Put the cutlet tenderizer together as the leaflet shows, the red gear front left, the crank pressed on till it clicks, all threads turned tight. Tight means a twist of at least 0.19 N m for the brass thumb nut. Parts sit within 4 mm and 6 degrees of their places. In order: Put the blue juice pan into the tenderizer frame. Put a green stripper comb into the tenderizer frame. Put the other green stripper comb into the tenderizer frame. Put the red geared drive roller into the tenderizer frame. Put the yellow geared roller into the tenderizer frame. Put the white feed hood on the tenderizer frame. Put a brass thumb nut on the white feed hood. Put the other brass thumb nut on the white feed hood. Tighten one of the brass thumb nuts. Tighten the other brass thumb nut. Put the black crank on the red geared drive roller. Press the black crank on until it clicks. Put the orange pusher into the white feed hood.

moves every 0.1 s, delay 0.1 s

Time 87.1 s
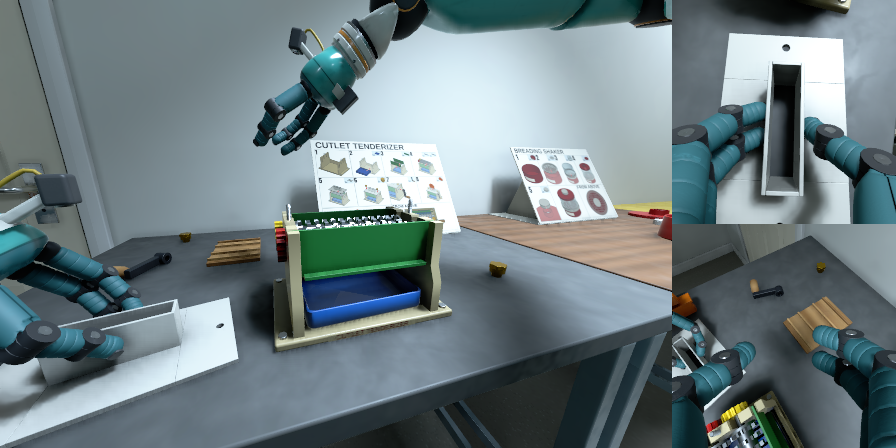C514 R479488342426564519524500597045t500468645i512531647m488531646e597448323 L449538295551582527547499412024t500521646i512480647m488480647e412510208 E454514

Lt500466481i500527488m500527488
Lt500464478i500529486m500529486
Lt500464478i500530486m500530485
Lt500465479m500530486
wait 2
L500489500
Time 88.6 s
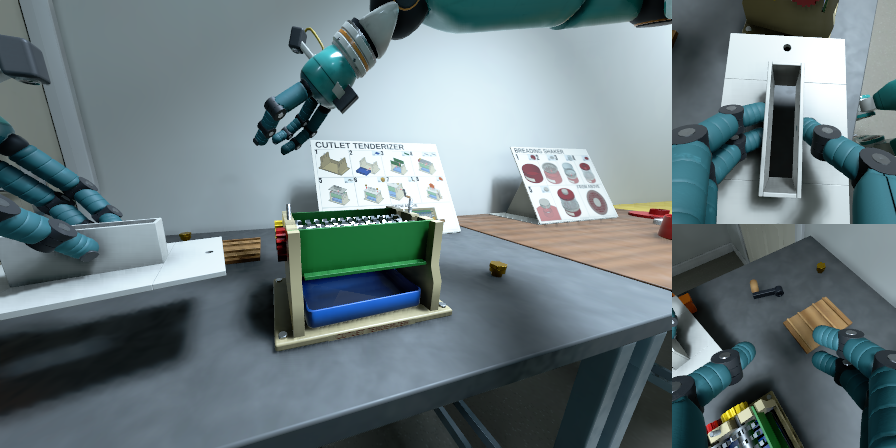C514 R479487342426564519524499597045t500468645i512531647m488531646e597448323 L449512295551582527548500412021t500519644i512481646m488481646e409497214 E454514

L500451500
L500460500
L500471500
L500485500
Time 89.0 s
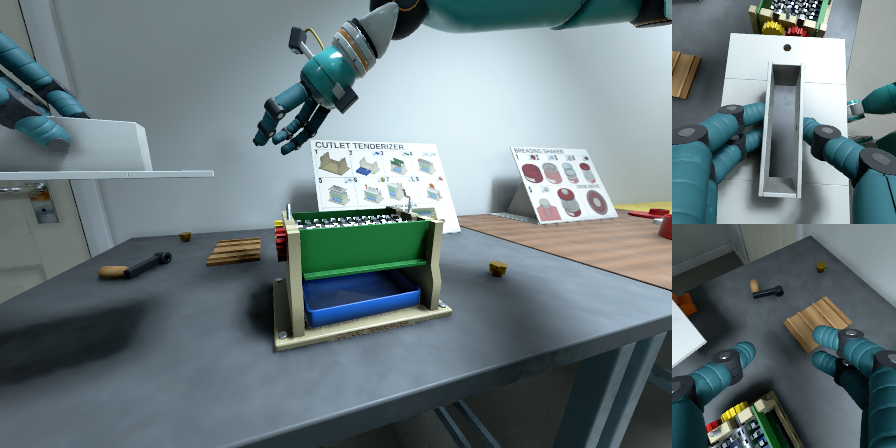C514 R479487342426564519524500597045t500468645i512531647m488531646e597448323 L449491295551582527548499412021t500519644i512481646m488481646e408484218 E454514

hold
L500499500
hold
hold
B500501496
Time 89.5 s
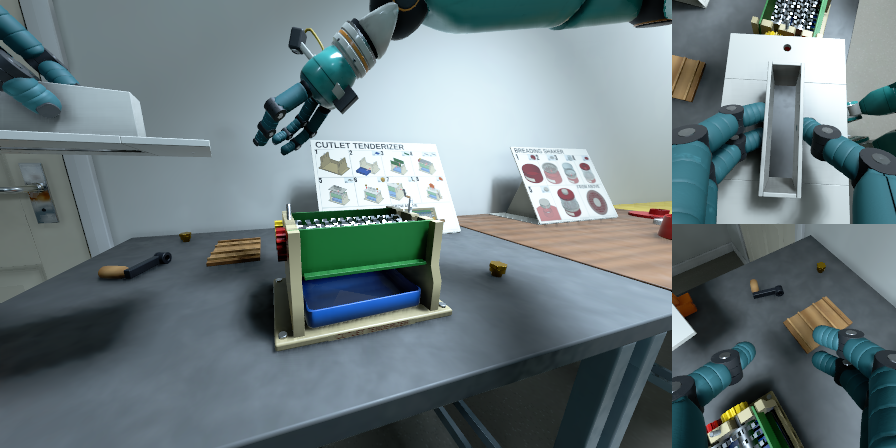C514 R479487342426564519524500597045t500468645i512531647m488531646e597448323 L449487295551582527548499412021t500519644i512481646m488481646e408481219 E454514

B501501489
B501502481
B502503473
B502505465
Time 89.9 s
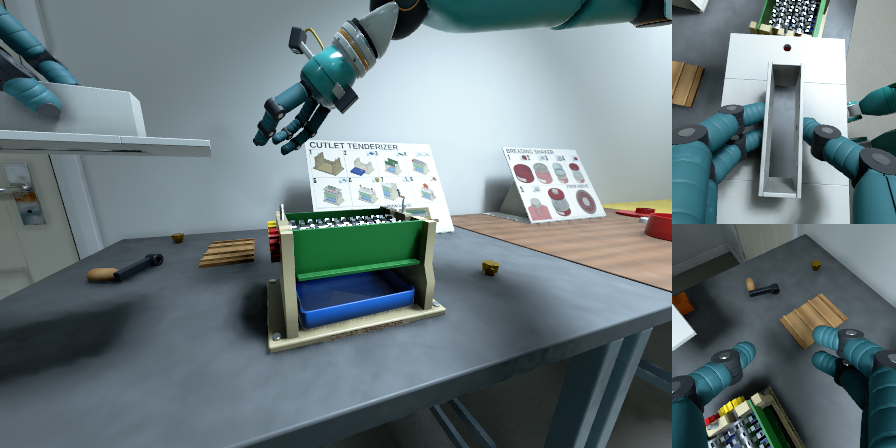C514 R479487342426564519524500597045t500468645i512531647m488531646e597448323 L449487295551582527548499412021t500519644i512481646m488481646e408481219 E454514

B503506457
B503506450
B503506444
B504507439
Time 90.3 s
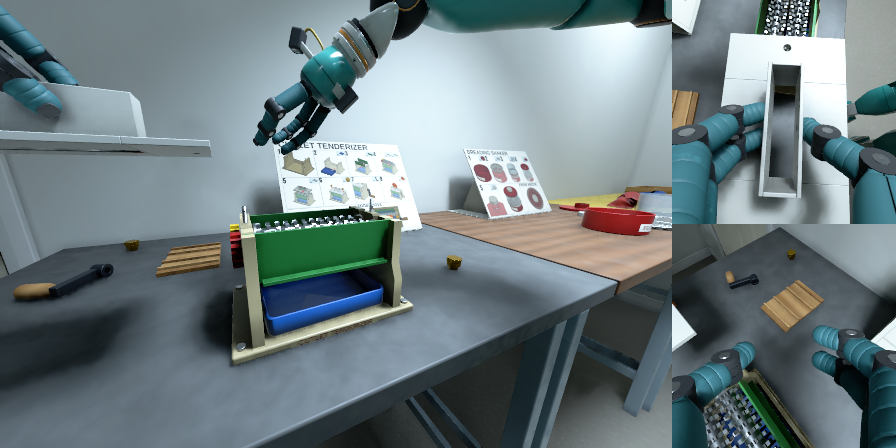C514 R479487342426564519524499597045t500468645i512531647m488531646e597448323 L449487295551582527548499412021t500519644i512481646m488481646e408481219 E454514

B504508434
B504509429
B505509425
B505509421
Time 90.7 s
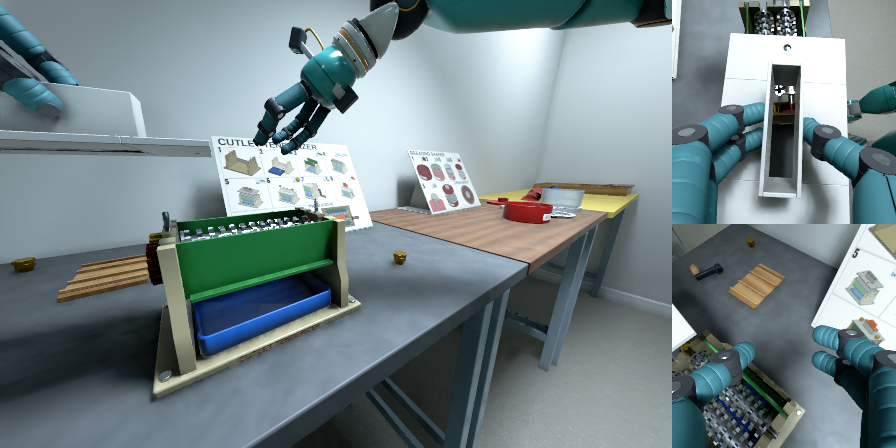C514 R479487342426564519524500597045t500468645i512531647m488531646e597448322 L449487296551582527547499412021t500519644i512481646m488481646e408481219 E454514

B505510419
B505510417
B506510416
B506510416
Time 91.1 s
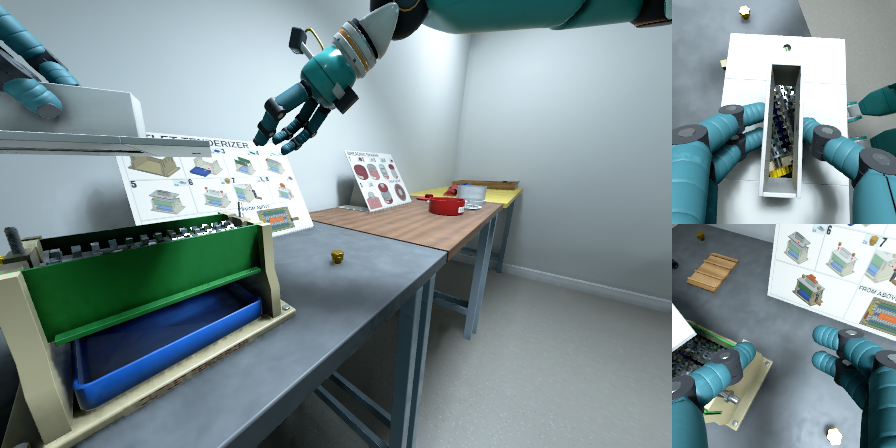C514 R479487342426564519524500597045t500468645i512531647m488531646e597448322 L449487296551582527547499412021t500519644i512481646m488481646e408481219 E454514

Lt500466480m500531485 B505510417
B505510419
L500499499501499500500 B505509421
B505509424
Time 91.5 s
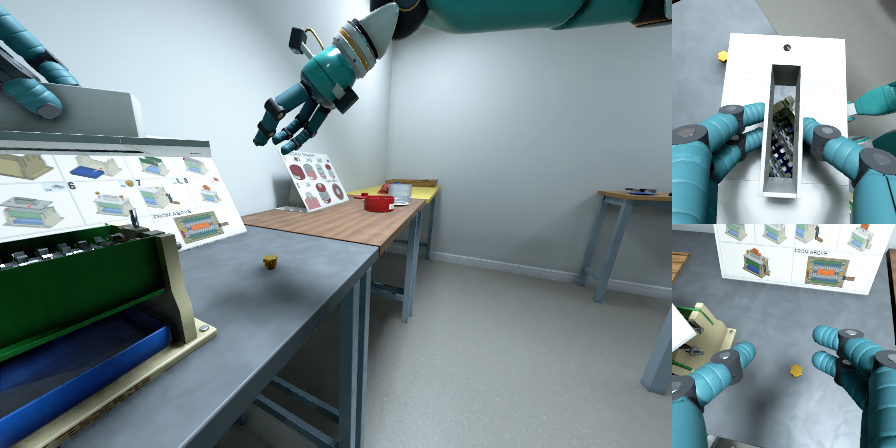C514 R479487342426564519524500597045t500468645i512531647m488531646e597448322 L449487296551582527547499412021t500519644i512481646m488481646e408481219 E454514

B505509428
L500500501500500500500 B504508432
B504507437
B503507443
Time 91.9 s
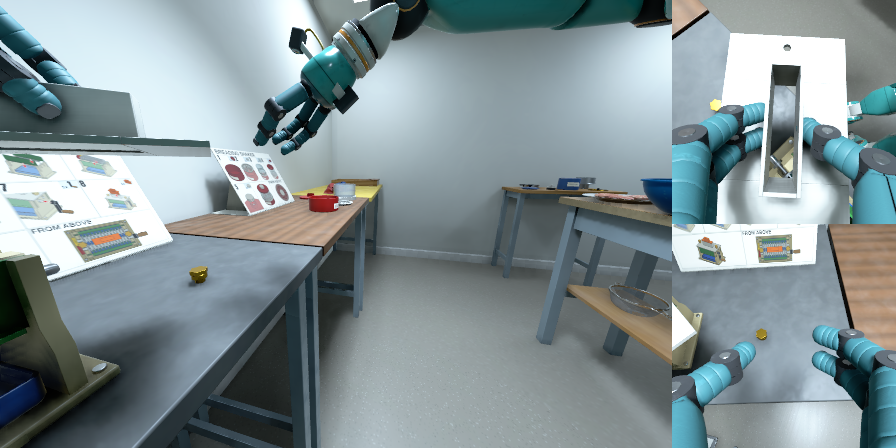C514 R479487342426564519524500597045t500468645i512531647m488531646e597448323 L449487296551582527548500412021t500519644i512481646m488481646e408481219 E454514

L500499500 B503506450
B503505457
B502505463
B501504470
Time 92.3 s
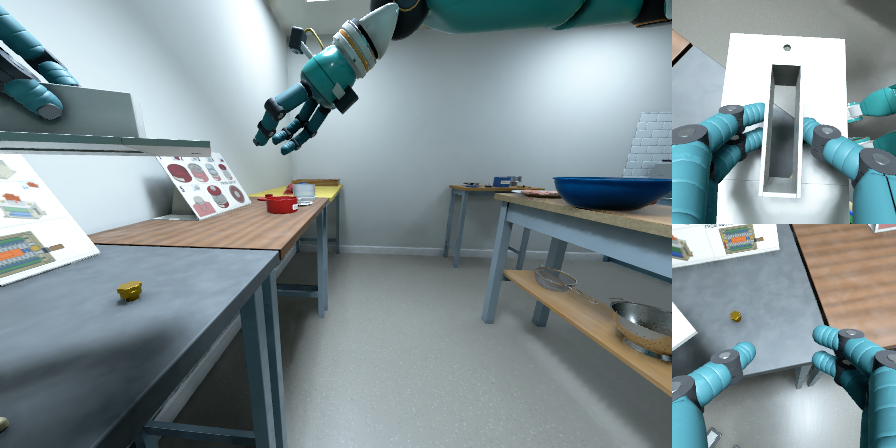C514 R479487342426564519524500597045t500468645i512531647m488531646e597448323 L449487296551582527548500412021t500519644i512481646m488481646e408481219 E454514

B501502479
B501501487
hold
hold
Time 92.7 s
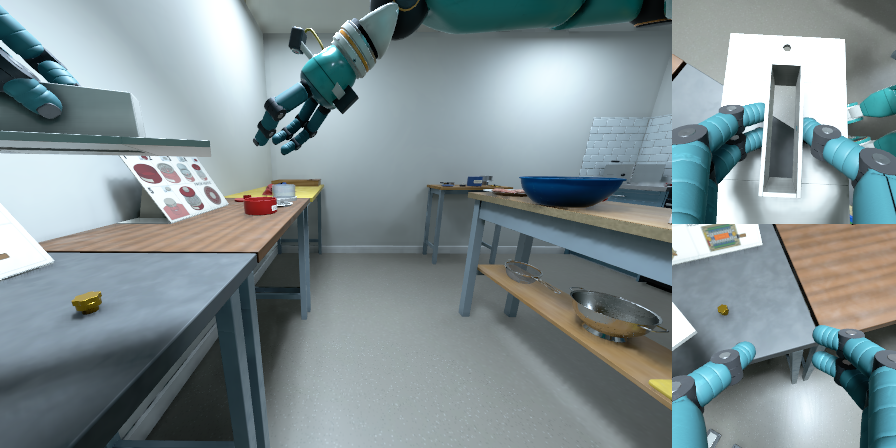C514 R479487342426564519524500597045t500468645i512531647m488531646e597448323 L449487296550582527548500412021t500519644i512481646m488481646e408481219 E454514

hold
hold
hold
hold
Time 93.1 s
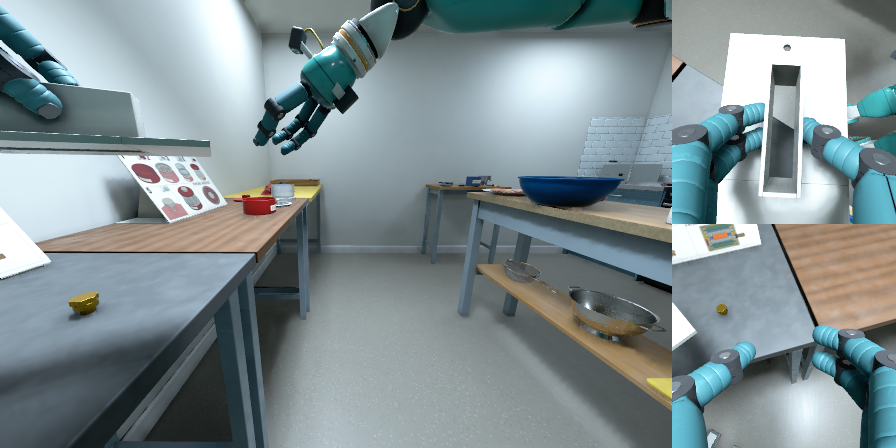C514 R479487342426564519524500597045t500468645i512531647m488531646e597448323 L449487296551582528548500412021t500519644i512481646m488481646e408481219 E454514

E506500
E526500
E556500
E589500
E619500
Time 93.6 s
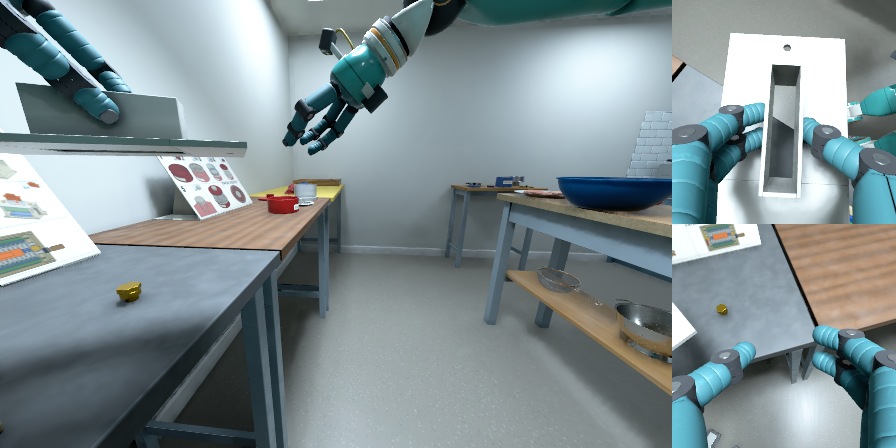C514 R495487344429564529537500593045t500468645i512531647m488531646e609448309 L459487302554582520536500407021t500519644i512481646m488481646e408481232 E462514

E640500
E652500
E653500
E643500
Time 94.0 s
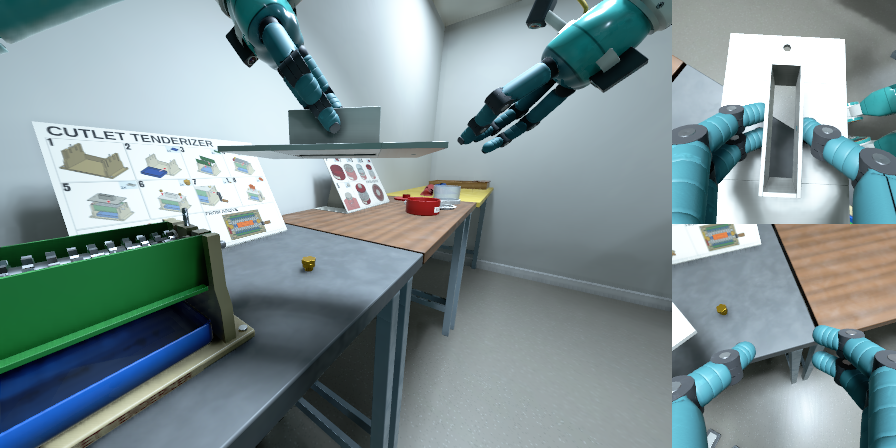C514 R563487328457564564583500556045t500468645i512531647m488531646e638448235 L509487314556582487477500403021t500519644i512481646m488481646e428481284 E496514

E623500
E594500
E558500
hold
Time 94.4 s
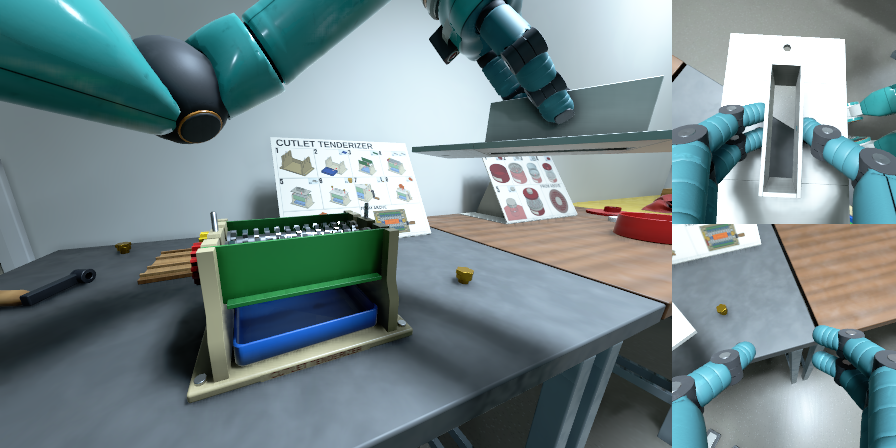C514 R606487286494564576600500508045t500468645i512531647m488531646e625448168 L552487300542582461432500426021t500519644i512481646m488481646e466481313 E526514

hold
hold
hold
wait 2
R495491503501495500500 L490501502500495500500
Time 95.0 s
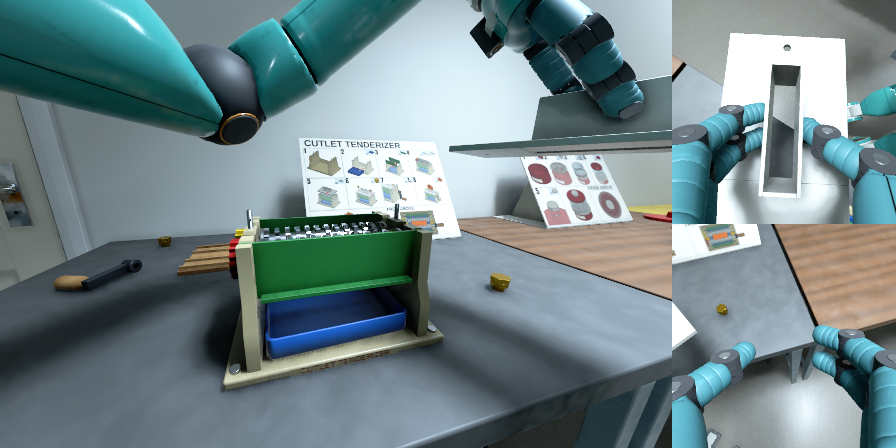C514 R610487279499564577600500502045t500468645i512531647m488531646e621448160 L557487296540582458428500431021t500519644i512481646m488481646e472481316 E529514

R490483507502489500500 L480504505500489500500
R481481512503482501500 L468506508500484500500
R474484516503477501500 L460507510500480500500
R470488519504473501500 L456508511500477500500
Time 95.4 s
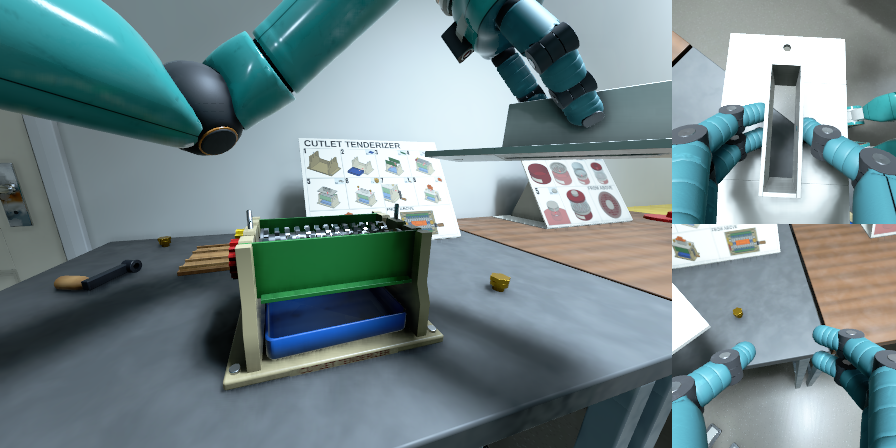C514 R605482282487562577599500517046t500468645i512531647m488531646e622448163 L549489298545582465438500421021t500519644i512481646m488481646e462485318 E529514

R469492520505472502500 L455509512499476500500
R468495521505472503500 L455509512499476500500
R468497521504472503500 L455509511500476500500
R467499522504472503500 L454509511500476500500e448506491
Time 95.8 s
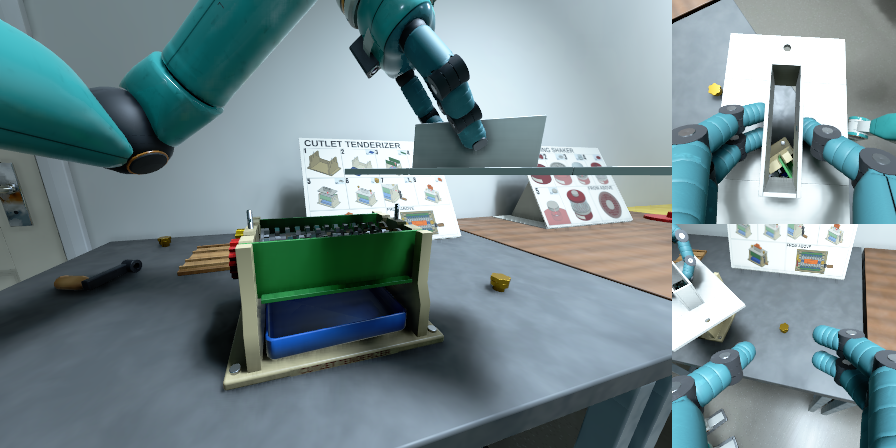C514 R591478290456557569584500554046t500468645i512531647m488531646e625453176 L530493304555582482470500405021t500519644i512481646m488481646e438490319 E529514

R467500522503472503500 L455509511499476500500e450505488
R467502522503472503500e495518557 L457509511499477501500e452501486
R467504522503472504500e489518559 L460508510500478501500e456498484
R467507522502472504500 L467507507500482501500
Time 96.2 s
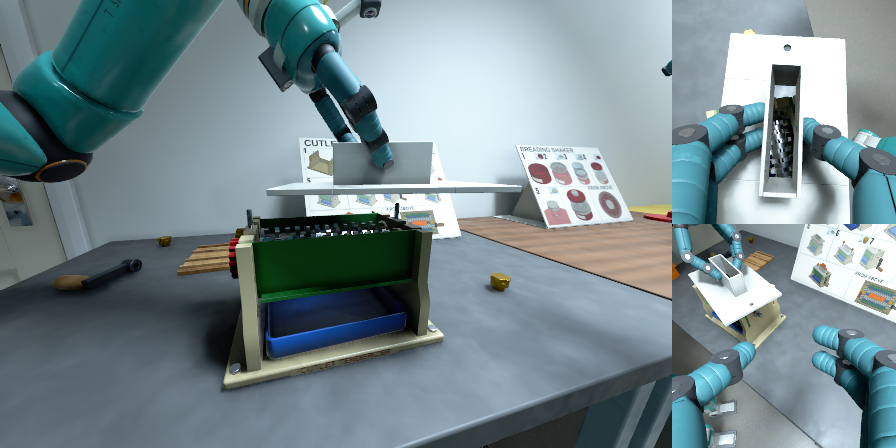C514 R576478299429552547555500584046t500468645i512531647m488531646e626461198 L511497309558582503505500400021t500519644i512481646m488481646e416492314 E529514

R467512522502473504500e476526564 L477505505500488500500
R471521520501475504500e472527559 L488502503500494500500
R476530516500478504500e470524550
R483527511501484503500e474520535
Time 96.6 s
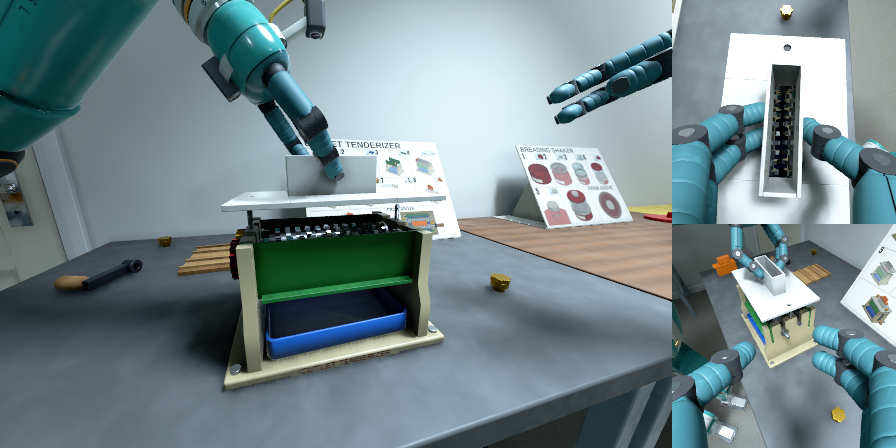C514 R562483307413546515517500598046t500468645i512531647m488531646e616471225 L500499311556582514525500403021t500519644i512481646m488481646e405491309 E529514

R490522506501491501500e481518522 L501499500
R496513502500496500500
R499505501
hold
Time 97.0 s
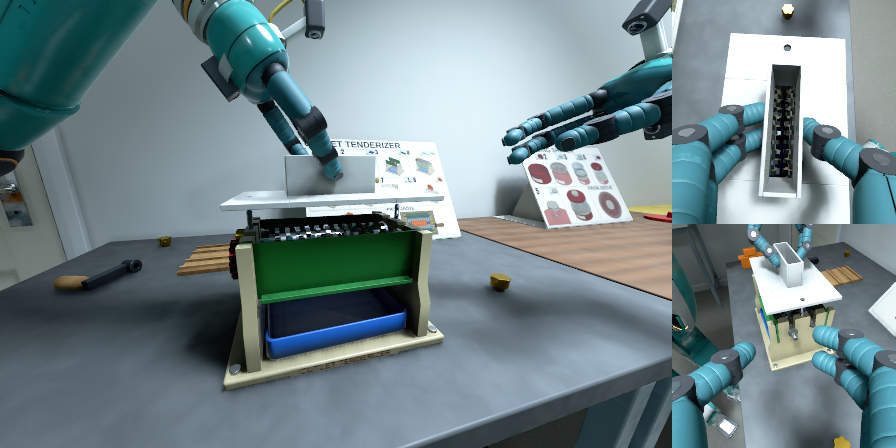C514 R557493310410544500500500600046t500468645i512531647m488531646e607478236 L500499311556582514525500403021t500519644i512481646m488481646e405491309 E529514

hold
L500504499501499500500
L500507498502499501500
L500509499
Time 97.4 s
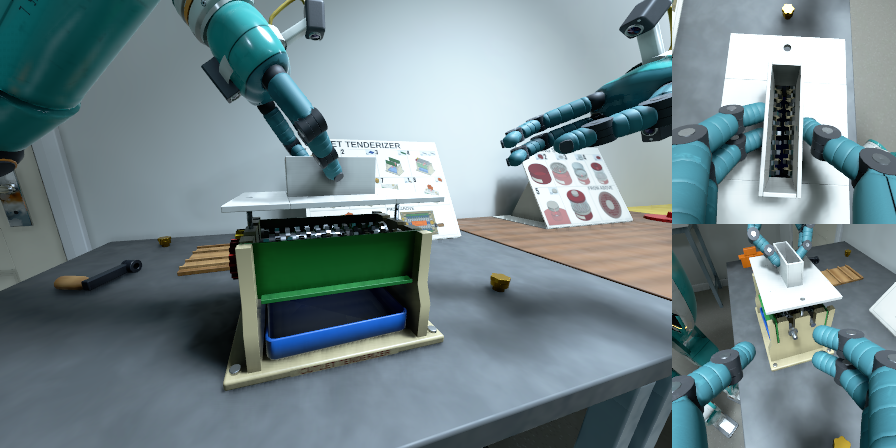C514 R557493310410544500500500600046t500468645i512531647m488531646e607478236 L500500311556582515525500403021t500519644i512481646m488481646e405491309 E529514

L500508500
hold
hold
Lt500466481m500532484
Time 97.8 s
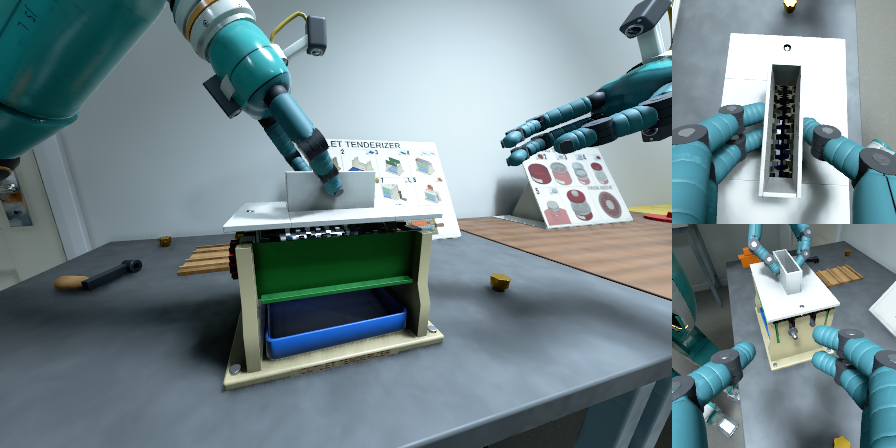C514 R557493310410544501501500600046t500468645i512531647m488531646e607478236 L500503311555582516526502403021t500519644i512481646m488481646e404493308 E529514

hold
L500500500
L500504500
L500507500
L500508499
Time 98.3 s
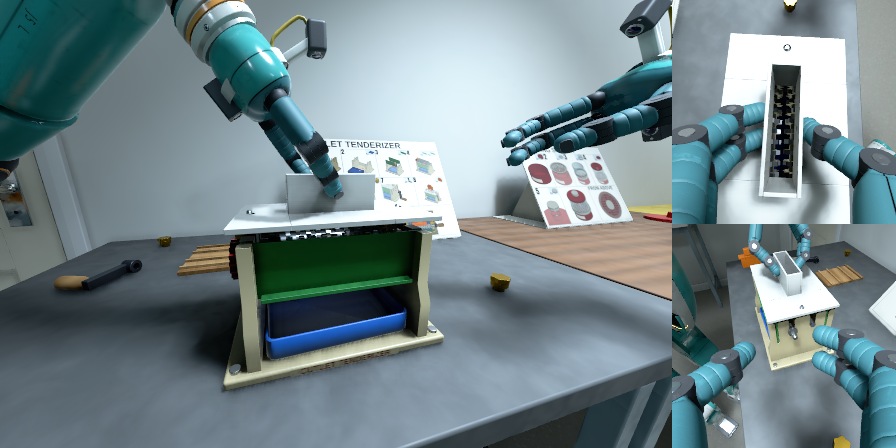C514 R557493310410544501501500600046t500468645i512531647m488531646e607478236 L501504311555582516526502403021t500519644i512481646m488481646e404493308 E529514

L500508499
L500505500
hold
L499500500500499500500
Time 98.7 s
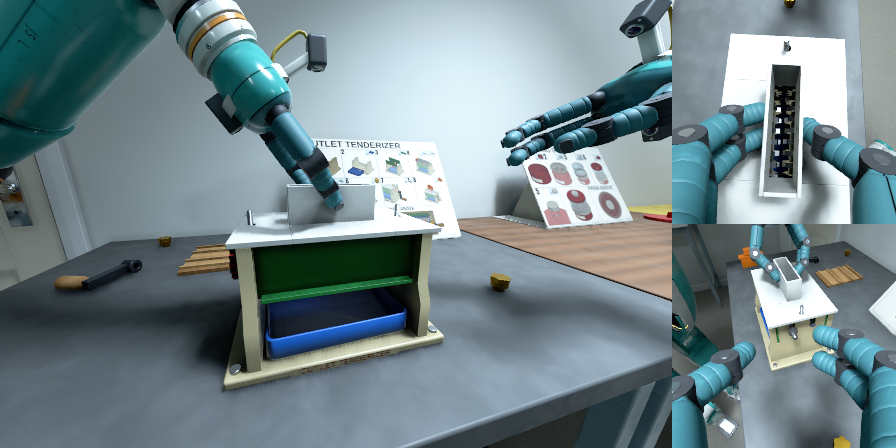C514 R557493310410544501501500600046t500468645i512531647m488531646e607478236 L501507311555582516526502403021t500519644i512481646m488481646e403495307 E529514

hold
hold
R501507504500499493500 L500501500t500474487i500523490m500525489
R504514508500498486500 Lt500491497i500508498m500509498
